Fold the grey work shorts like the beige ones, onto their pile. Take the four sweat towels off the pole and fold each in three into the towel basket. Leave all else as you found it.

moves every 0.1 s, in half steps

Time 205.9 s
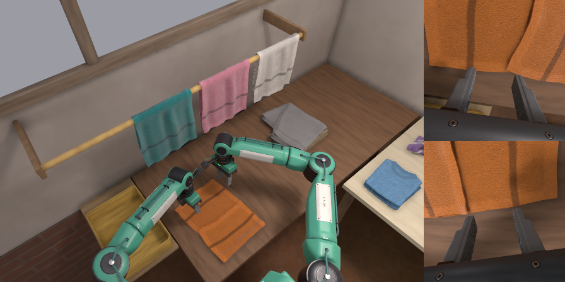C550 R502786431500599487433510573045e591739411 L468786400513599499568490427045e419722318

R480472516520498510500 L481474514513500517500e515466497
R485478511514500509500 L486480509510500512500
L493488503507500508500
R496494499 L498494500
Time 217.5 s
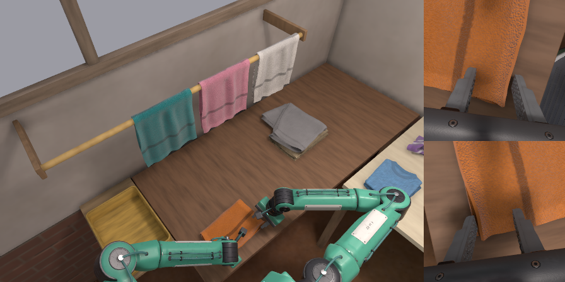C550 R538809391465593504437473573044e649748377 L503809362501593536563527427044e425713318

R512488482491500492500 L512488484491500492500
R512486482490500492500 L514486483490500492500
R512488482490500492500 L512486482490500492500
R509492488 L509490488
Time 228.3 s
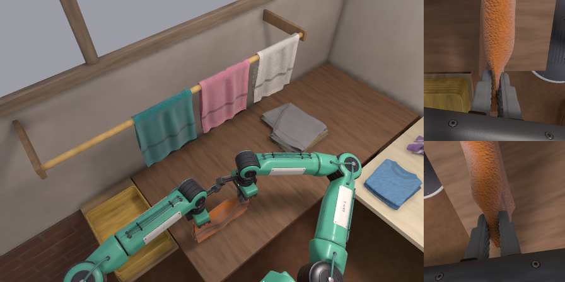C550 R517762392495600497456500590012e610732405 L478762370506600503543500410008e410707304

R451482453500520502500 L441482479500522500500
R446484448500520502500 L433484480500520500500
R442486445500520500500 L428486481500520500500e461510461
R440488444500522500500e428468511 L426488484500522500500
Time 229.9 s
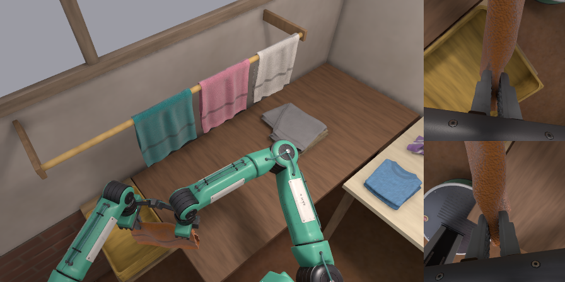C550 R466758358494600502519499598011e551711405 L422757366507600498481500402008e388718281

R435500478500522502500e435490478 L442498514500522500500e499512504
R446500482500520502500 L454498513500518500500
R464498488500514502500 L470500508500514500500
R483498494 L487498505
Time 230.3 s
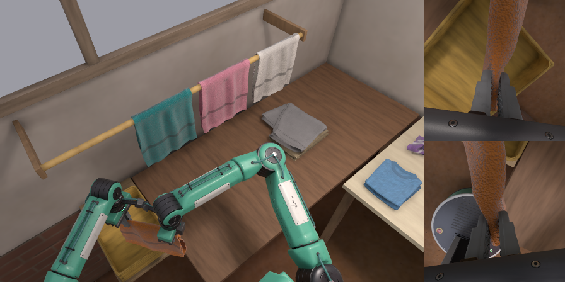C550 R456758354494600502530500595011e540709400 L412757369507600497469500405008e387719282

R497498497 L498498502502504502500
R502498498500502500500
hold
hold
hold
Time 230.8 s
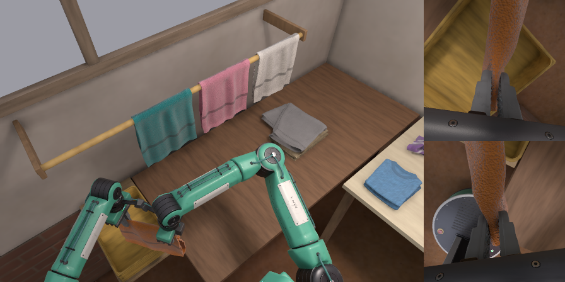C550 R456758354494600502530500595011e539709400 L412757369506600498469500405008e387719282

hold
R504498499 L504496499
hold
R504498501
hold
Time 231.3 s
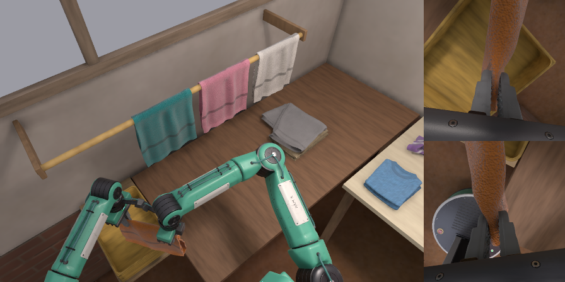C550 R456758354494600502530500595011e539709400 L413757369506600498469500405008e388719282

hold
hold
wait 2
B500502499
B502509495
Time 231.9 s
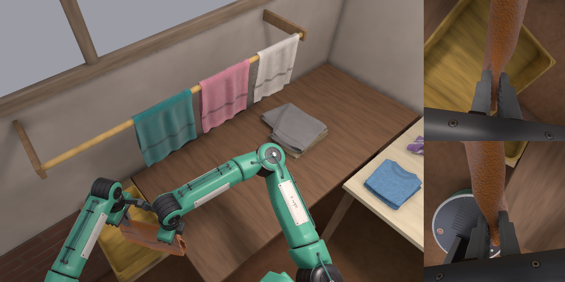C550 R456758355494600502530500595011e539709400 L413757369506600498469500405008e387719282

L502498498 B506521489
B510533481
B513544475
B515553470
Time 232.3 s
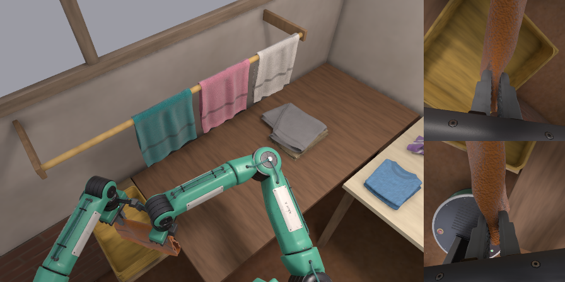C550 R449758354494600503535500594011e534709395 L406757371506600497464500407008e376719285

B517558467
R501498496 B518561465
B518559466
R502498498500502500500 B517555468
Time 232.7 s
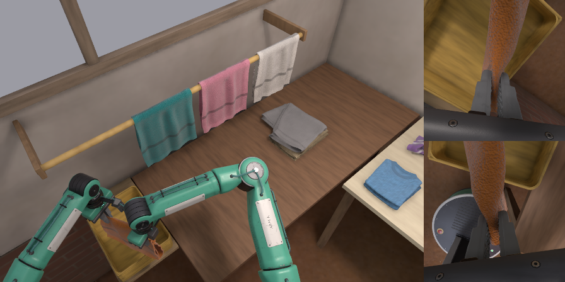C550 R433758352495600503544499590011e522709385 L392757373506600497455500411008e355719291

B515549472
B511540477
R504498499 B508528484
L506496499500502500500 B504515492
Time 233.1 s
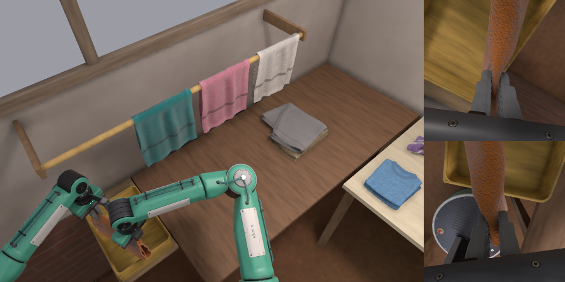C550 R422758352495600504551499586011e514709379 L383757376506600496449500414008e340719297

hold
hold
hold
hold
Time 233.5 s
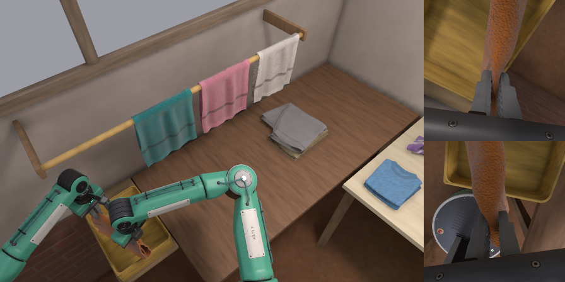C550 R423758353495600504551500586011e514709379 L384757377506600496448500415008e339719298

hold
hold
hold
hold
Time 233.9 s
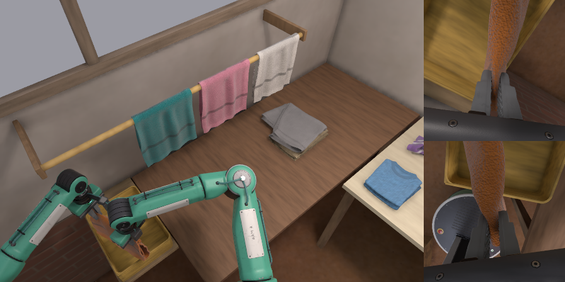C550 R422758353495600504551500586011e514709379 L383757377506600496448500415008e339719297

hold
hold
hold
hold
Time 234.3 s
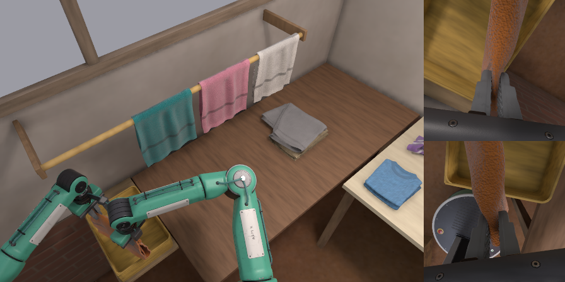C550 R422758353495600504551500586011e514709379 L383757377506600496448500415008e339719297

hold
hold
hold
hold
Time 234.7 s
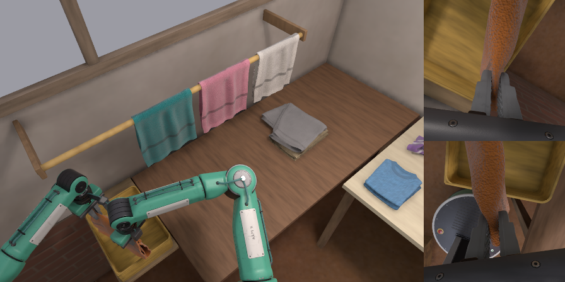C550 R422758353495600504551500586011e514709379 L383757377506600496448500415008e339719297

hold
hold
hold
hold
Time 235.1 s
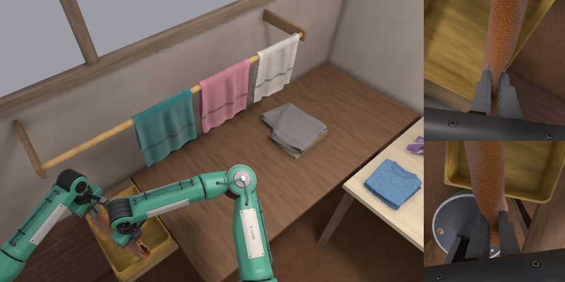C550 R422758353495600504551500586011e514709379 L383757377506600496448500415008e339719297

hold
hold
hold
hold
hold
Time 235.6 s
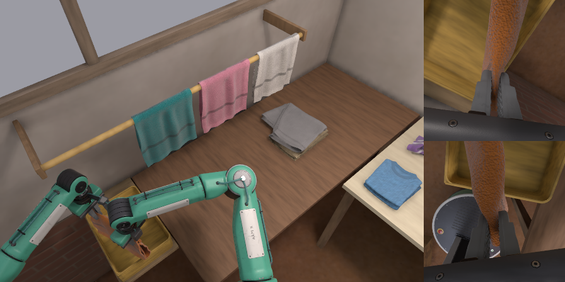C550 R422758353495600504551500586011e514709379 L383757377506600496448500415008e339719297

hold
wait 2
R490498500500504500500 L496498507500504500500
R477498503500510500500 L490498516500510500500
R464500507500514500500 L484500527500514500500
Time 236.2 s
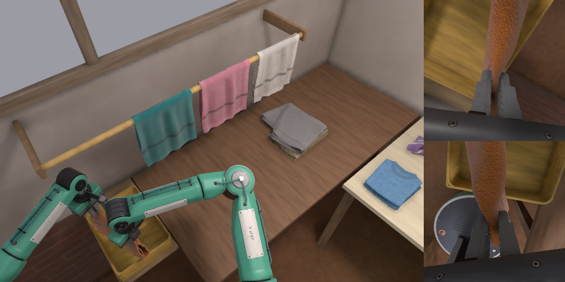C550 R420758353495600504554499584011e511709378 L382757379506600496446500416008e340720299

R455500509500518502500 L480500535500518500500
R453500508500520502500 L480500537502520500500
R456500507502520502500 L481502533502520500500
R458502505502520502500 L482502527502520500500
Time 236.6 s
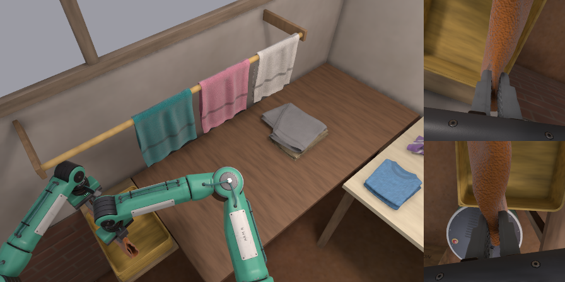C550 R410758355495600504564500576011e502709376 L377758386506600495435500424008e344721303

R464502505500518500500 L482502525500518502500
R469502504500518500500 L485504521500518502500
R473504502502520502500 L490506518500520500500e517502516
R480504500502520502500 L492504510502520500500
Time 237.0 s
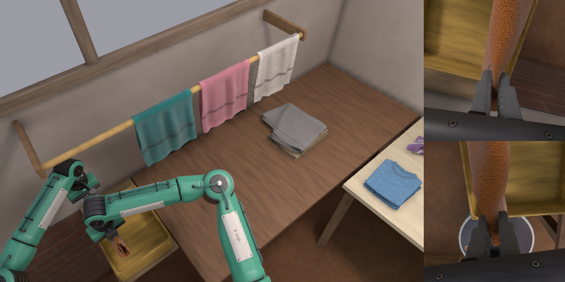C550 R403759356496600505574500567011e496709374 L374759391505600494426500433008e347722306

R484504497500518502500e483496492 L494504507502518500500
R489508496500512502500 L498510502500512500500
R493516494500506500500 L498516500500506500500
R495524493 L497526495
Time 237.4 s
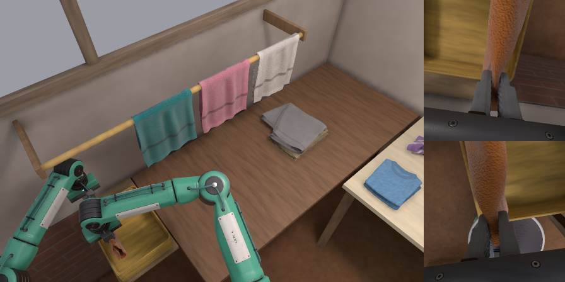C550 R400762356496600506580500561011e493708373 L373762392504600494420500440008e347723307

R495532493 L495534493
R495538493 L495540493
R497542495 L495540493
R499544496 L495542493
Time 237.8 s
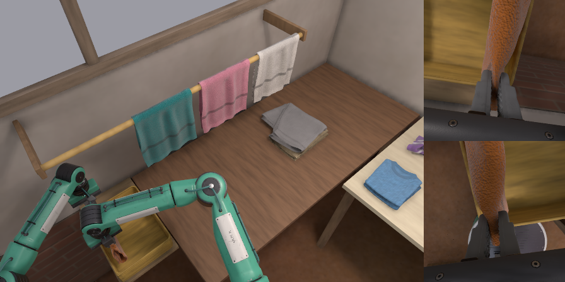C550 R398770355496600506580500560011e491712374 L371770391504600494420500440008e344728306

R498544498 L497542493e494518501
R500538498 L501538496
R504534501500502502500 L506534499
R511532504e509516508 L511532504500502502500
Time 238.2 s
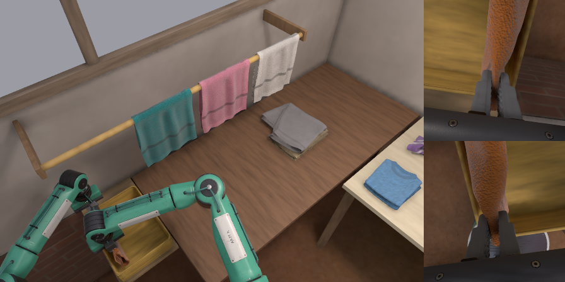C550 R398779355496600505580500560011e490717376 L371779391504600494420500440008e343732305

R516532510e516518512 L516530510
R520530512499500504500e521520515 L520530512498500502500
R522530513497500503500e521520515 L520528512498500502500
R522526513 L520526512499502504500
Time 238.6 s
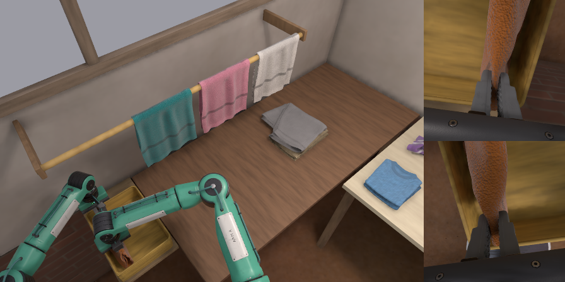C550 R402786357494600504580502560011e494720378 L374786393503600493420498440008e346735308

R522524513497502503500 L522524513499502504500
R521524515 L524524513497502503500
R523524515497502503500 L524524513497500503500
R523524515497500503500 L523524515499500506500
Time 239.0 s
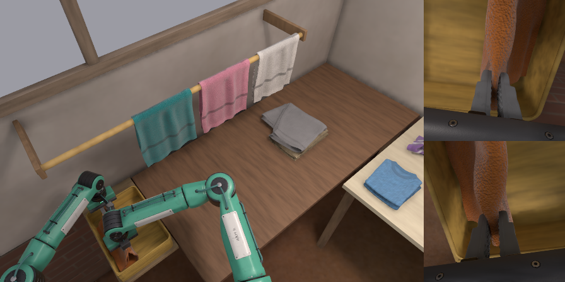C550 R406791360492600503580505560011e500724381 L379792397501600491420495440008e350737313

R523522515497500505500 L521522515
R523522515 L524522513497502503500
R523522515497502505500 L524522513495502505500
R521524515497502505500 L523522515
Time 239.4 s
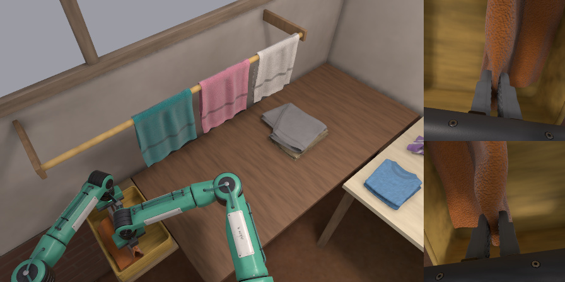C550 R411797364489599501580508560011e507728383 L383797400498599489420492440008e356740317

R523522515497500505500 L523522515497500505500
R523522515497500505500 L522522513497500505500e542506525
R523522515495500505500e529516506 L522522513497500505500
R521522515495500505500e527516506 L522520513497500505500
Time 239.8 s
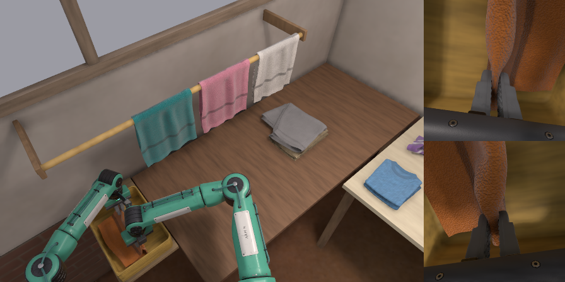C550 R415802368486599498579513560011e514732385 L388802404495599487421488440008e363741322

R520520512 L522522513497500505500
R522524513497500503500 L522524513497502505500
R521524515497500505500 L522524513497502505500
R518520512 L516518510
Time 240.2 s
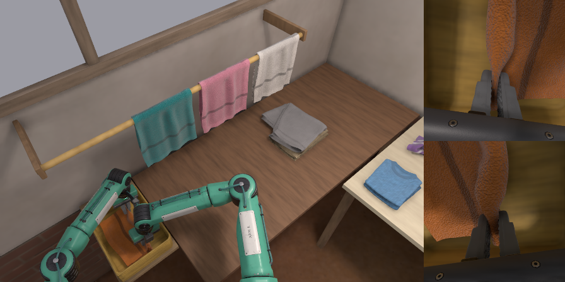C550 R420807371483598496579516560011e520736386 L392807407491598484421484441008e372744326

R511512506 L511512506499500504500
R504506501500500502500 L504504501
hold
R500498498 L501498496500500500500
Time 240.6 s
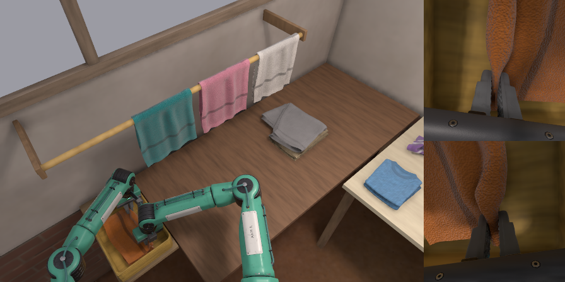C550 R421809372482598495578517560011e522737387 L394809408490598484421482441008e375746328

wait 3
L498498498
R498498498
hold
hold
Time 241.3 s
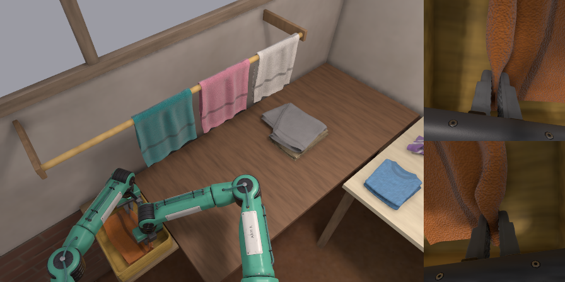C550 R421809372482598495578517560011e522737387 L394809408490598484421483441008e374746328

L499498496
hold
R498498498500500500519 L498498498500500500522
hold
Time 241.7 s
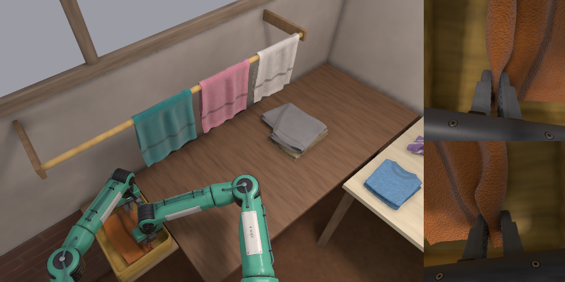C550 R421809372482598495578517560026e522737387 L394809408490598484421483441020e374746327

L499496496
R500496498
R500496498500500500540 L500494498500500498540
R500494498500500498500 L500494498
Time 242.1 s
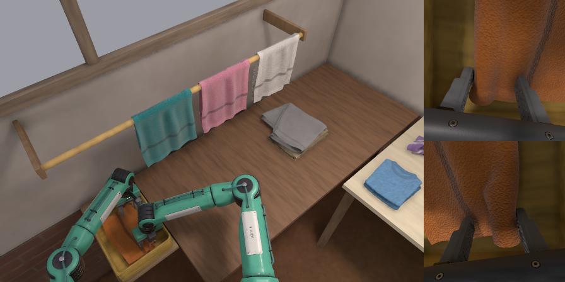C550 R421809372482598495579517560062e522737387 L394809408491598484421483441062e374746327

R500494498 L500494498502500498500
R500492498502500498500 L500494498502500498500
R500492498503500497500 L500492498503500497500
R502494498 L500492498
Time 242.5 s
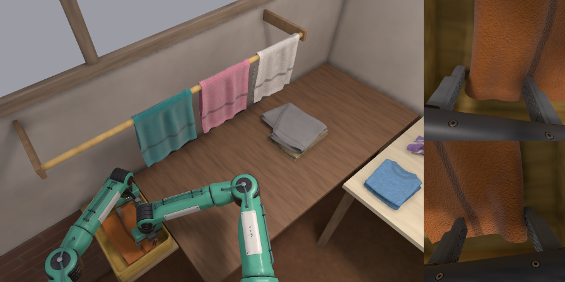C550 R421808372484599496579515560070e521736386 L394808408493599486421486440070e373745327

R500488498503500497500 L498486498503500497500
R500476498503500495500 L500476498503500495500
R497466495505500495500 L499466496506500493500
R497464495506500493500 L497464495505500495500
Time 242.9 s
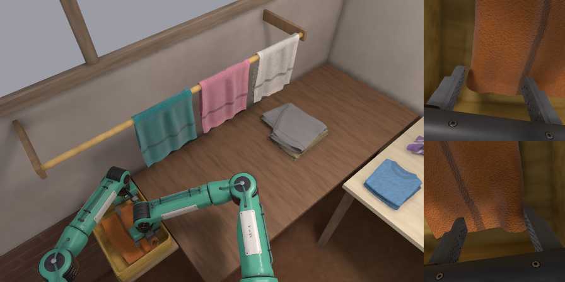C550 R421803372487599499579510560070e519733386 L394803408496599488421490440070e370743326

R497462495506500493500 L495464495505500495500
R497462497506500493500e481474494 L499464496504500493500
R497458495503500495490e485470493 L497456495504500493490
R493446492503500497500 L493444492
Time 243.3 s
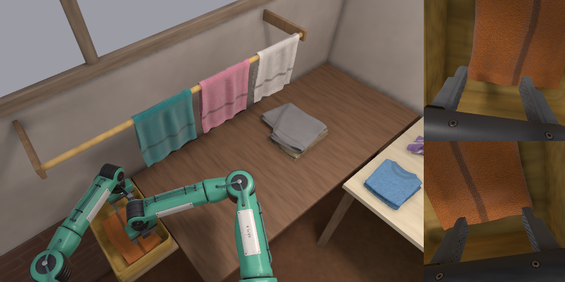C550 R420794371492600502580505560060e516726385 L393794408501600491420495440060e366740323

R490436490503500497500 L490436490503500497500
R490432490 L490434490e493470492
R490432490503500497500 L488434489502500498500e494466491
R490434490 L490432490502500498500e496468491
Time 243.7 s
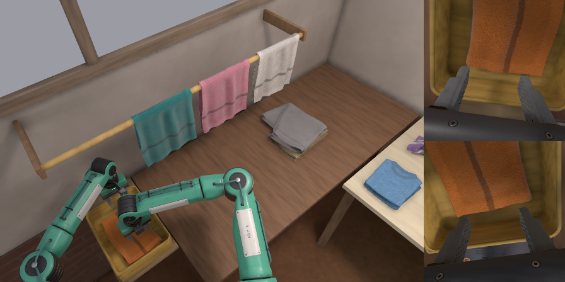C550 R418781370494600504580502560060e513719382 L390781406502600493420498440060e363733321

R490434490503500497500 L490434490503500497500e497470493
R491434492 L490434490
R493448492 L492448490500500498500
R497474495 L497474495
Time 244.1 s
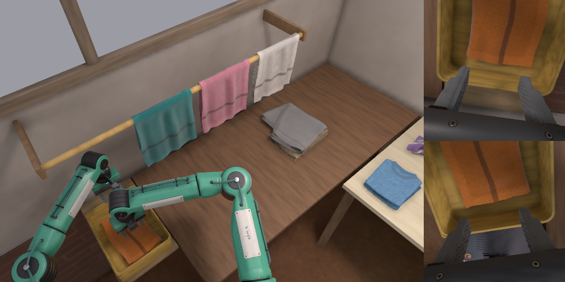C550 R416769368495600505580501560060e511713380 L388769404504600494420500440060e362727319

L500494498
hold
hold
R501498496
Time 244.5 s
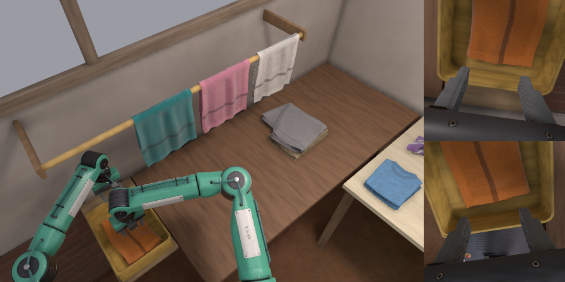C550 R416769368496600505580501560060e511713380 L389769405504600494420500440060e362727319

hold
R501498496
hold
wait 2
R511492494502494498500 L503492486500492498497
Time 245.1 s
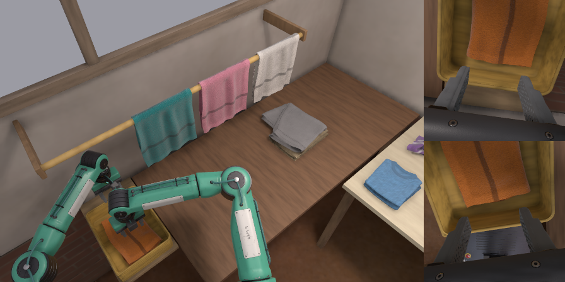C550 R416769368496600505579500561060e511713380 L389769404504600494420500439060e362727319

R524486491502486498495 L506486471502484498495
R540478484504476499500e535490501 L508478455503476497500
R549474480504470499493e545490501 L510474445501470496496
R553472483506468499500e547490500 L510472443501468496500
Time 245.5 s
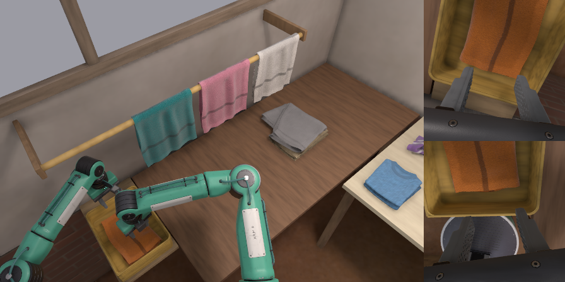C550 R425764365495600507567498574051e518710380 L390765395507600497433502426051e354725313

R550474486504466499497e545494499 L512474445503468495497
R547474490504466499500e543498501 L513474448503466495500
R542476493505468497496 L515476450501466494497
R537478498505468497500 L518478455501466494500
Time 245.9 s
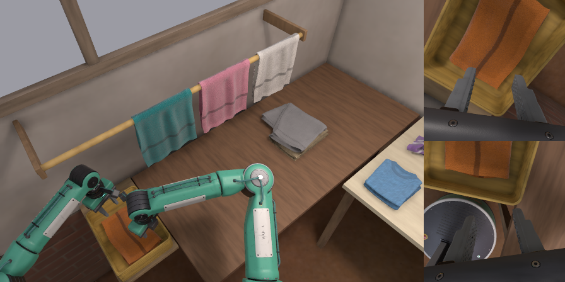C550 R435759364494599510547494588044e527709380 L393760384511599501454507411045e345722304

R532480503506466499500 L519480459501468496500
R527480510510468502500 L521480461505470495500
R523482515513470505497 L524480464511472494496e475488466
R521482517515472505500 L524482464516474493500
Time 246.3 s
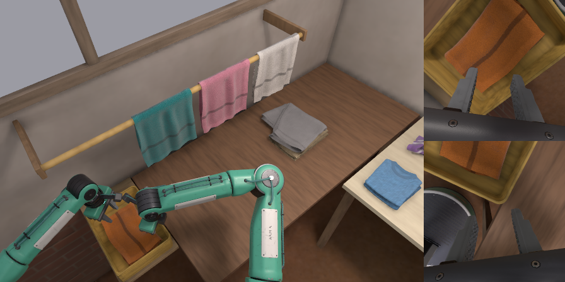C550 R440756366489598515525488596041e535710379 L398756377514599511475514404041e339720298

R521482517515472505500 L526484465516476493500
R521484519515472505500 L528484465514476493500
R521486519515470507497e542508495 L528484465513474495497
R521484519515470507500 L526486465513474495500
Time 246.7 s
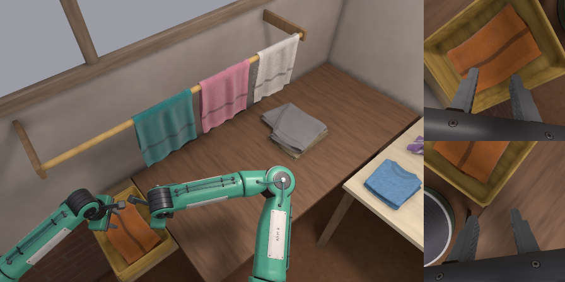C550 R444753371480595522504478597038e544711379 L404753370514596524494525403038e335718291

R521484519515472505500 L526486467516474493500
R519484518517472506500 L525486471516476493500
R519486518517470508496 L522486472516474493496e492482478
R519486518515470507500 L520484476515474495500
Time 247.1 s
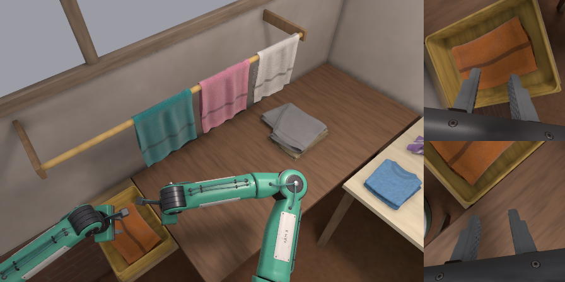C550 R448750375470591528485467593034e553714377 L408750364513592538514536408034e332715285

R519486516515472505500 L517484479515474495500
R517486516515472505500 L514486484513474495500
R515484517515472507500 L508486490516476493500
R513484517518474510500 L505486495517482496500
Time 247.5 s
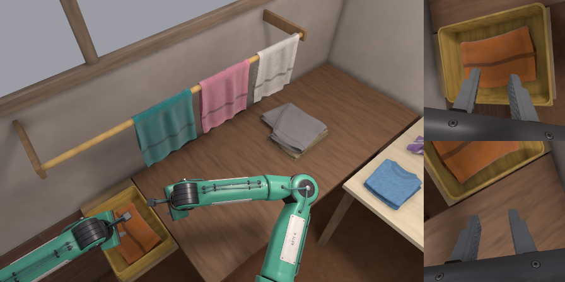C550 R451747379459586530468456584034e562719376 L411747361508586550532546417034e331712282

R511484515520478512497 L502484498521488498497
R509482516523486515500 L503482505526496502500
R506480518525492518500 L504482511532504505500
R504480519526494520500 L505482515534508505500
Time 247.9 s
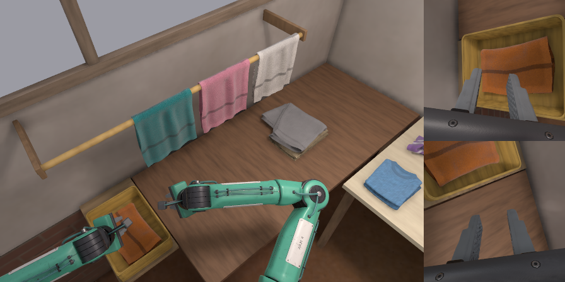C550 R453743383447575539466438571031e571724373 L412744363506574567532562428031e330712279

R504482519526492520500e541520482 L504482517532508505500e492506490
R504480519526492522500 L504480521534506505500
R502480519526494522500 L505478524533506507500
R501484515521494517500 L504484519525506505500
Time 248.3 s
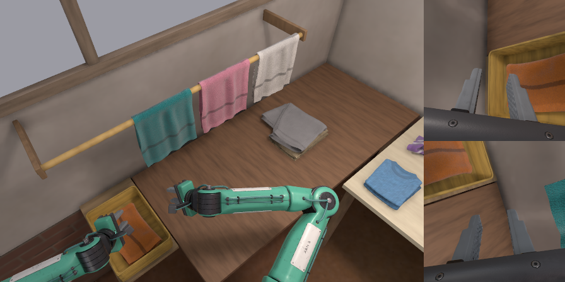C550 R454740387434557549474422556031e579728369 L413740368506557582526578443031e329713278

R500488510514496511500 L501490516518504502500
R499492504509498506500 L498494508510502500500
L500496500504502501500
hold
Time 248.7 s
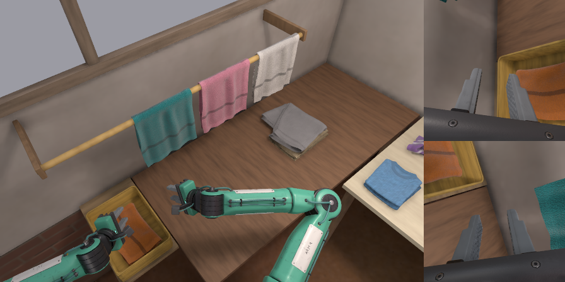C550 R453738389431552550476418552031e582730368 L413739370508552585524582448031e328715278

hold
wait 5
B500498501
B498490504
B496479508
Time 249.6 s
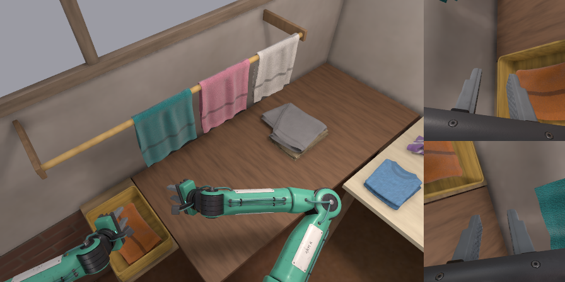C550 R453739389431552550475418552031e582730369 L413739370507552585525582448031e329715278

R506498499 B494468513
L508498500 B492458517
B490448520
B489442522
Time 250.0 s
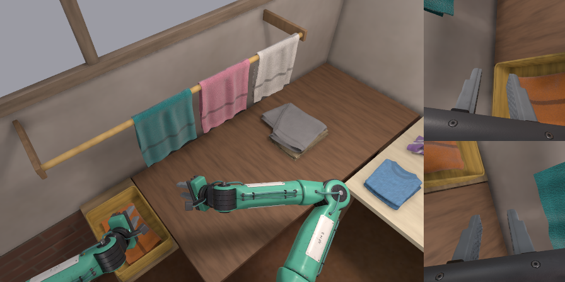C550 R464738392429552547473418551031e593730378 L424739371504552585527582449031e345715275

B489437525
B489435526
B489434526
B488434526
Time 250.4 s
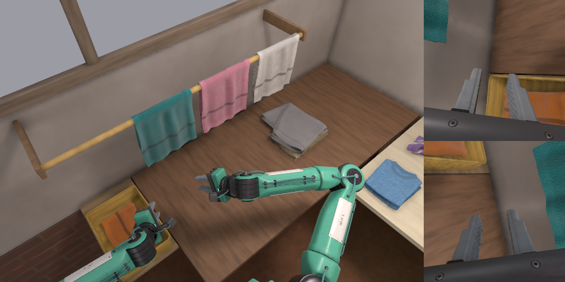C550 R480739398425552541470418548031e610730394 L442739375497552585531582451031e370715273

R500498498 B488437525
B489442523
B491449520
B493458517
